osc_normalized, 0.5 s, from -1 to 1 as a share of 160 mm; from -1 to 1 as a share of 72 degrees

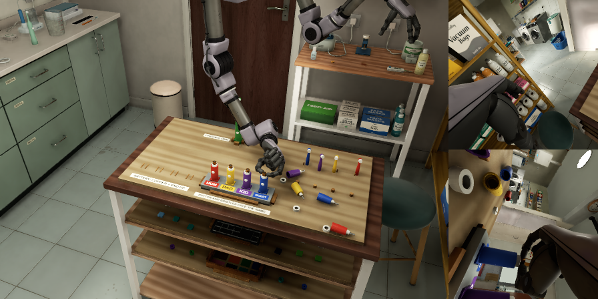R 398 -360 117, 8 -96 -28, 96 0 27, 6, tips 15 31 108, 22 58 109, 5 45 63, -12 43 56, -28 40 50. L 520 278 461, 0 0 -100, -100 0 0, 96, tips 15 12 123, 26 -105 124, 5 -106 125, -16 -106 122, -40 -102 103. Base. Camera 975 -1224 953, -54 61 -58, 75 66 0

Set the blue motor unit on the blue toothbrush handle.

[0.000, 0.000, 0.100, 0.000, 0.000, 0.000, 0.76, 0.000, -0.016, 0.000, 0.007, 0.034, 0.000, 0.000, -0.014, 0.067, 0.002, -0.021, 0.058, 0.000, -0.013, 0.048, 0.000, 0.000, 0.000, 0.000, 0.000, 0.000, -1.00, 0.000, 0.000, 0.000, 0.000, 0.000, 0.000, 0.000, 0.000, 0.000, 0.000, 0.000, 0.000, 0.000, 0.000, 0.000, 0.000, 0.000, 0.000]
